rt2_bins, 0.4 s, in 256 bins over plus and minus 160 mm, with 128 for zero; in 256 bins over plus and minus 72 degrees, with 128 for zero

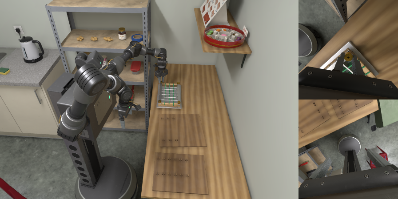R 289 -41 331, 0 0 -100, 0 -100 0, 110. L 330 725 66, 0 0 -100, 71 70 0, 23. Base. Camera 654 -867 1268, -20 72 -66, 97 26 -1

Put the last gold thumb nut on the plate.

0 128 128 128 128 128 128 0 128 128 128 129 127 99 254 128 128 128
